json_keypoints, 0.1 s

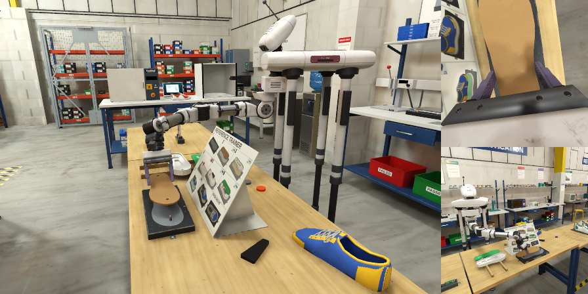R 685 565 80, -19 41 -89, 92 40 -1, 82. Base. Camera 382 1564 513, 6 -96 -28, -100 -6 -1
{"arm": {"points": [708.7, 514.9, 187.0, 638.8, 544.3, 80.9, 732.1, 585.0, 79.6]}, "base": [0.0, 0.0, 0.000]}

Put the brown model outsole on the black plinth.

{"arm": {"points": [686.9, 555.4, 181.5, 622.0, 588.2, 75.4, 707.5, 624.6, 75.1]}, "base": [-0.3, 0.1, 0.000]}
